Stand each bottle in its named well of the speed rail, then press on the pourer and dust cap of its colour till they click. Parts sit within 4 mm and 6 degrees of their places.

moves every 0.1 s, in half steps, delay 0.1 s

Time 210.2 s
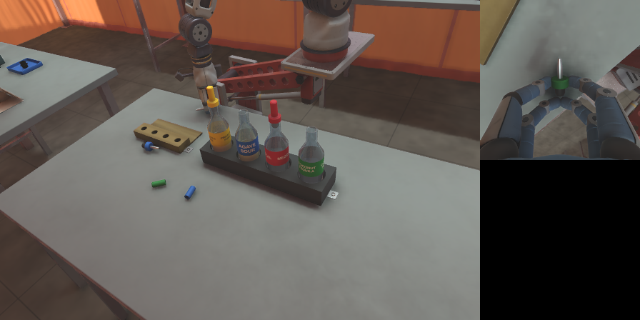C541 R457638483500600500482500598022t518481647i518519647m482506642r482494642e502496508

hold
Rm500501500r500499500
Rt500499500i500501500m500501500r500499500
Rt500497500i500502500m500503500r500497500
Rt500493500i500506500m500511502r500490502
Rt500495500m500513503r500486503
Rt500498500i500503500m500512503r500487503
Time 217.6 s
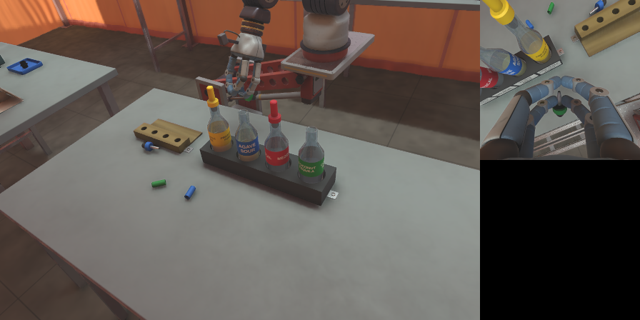C541 R486608449467585460444516581000t518496646i518509646m482509647r482489647e541478517

R564462425478478521500
R561462424476478522500
R560462422476480522500
R558462421475482524500
R555462418476484526500
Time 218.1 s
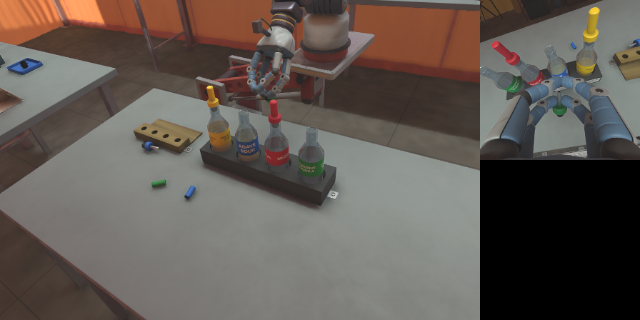C541 R504596427461565435425518563000t518496646i518509646m482509647r482489647e549477514

R551462415476488528500
R547462414476490528500
R545464415476492528500
R542464414475496531500
R539470417477500530500
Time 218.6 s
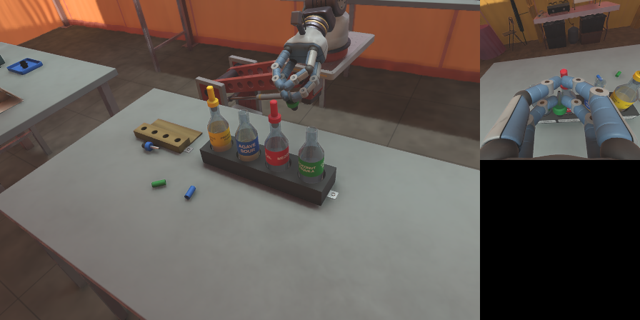C541 R516587406455541421416510553000t518496646i518509646m482509647r482489647e553480504

R533480428479502525500
R526490443484502519500
R516502464489502515500
R508506482
R504504492497500503500
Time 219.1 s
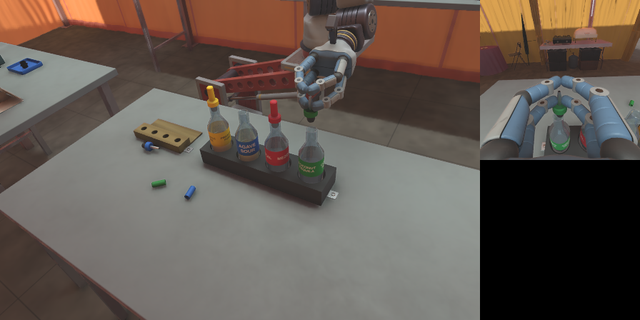C541 R524582389447517417416501554000t518496646i518509646m482509647r482489647e558489485

hold
hold
hold
hold
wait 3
R500506500499500503500
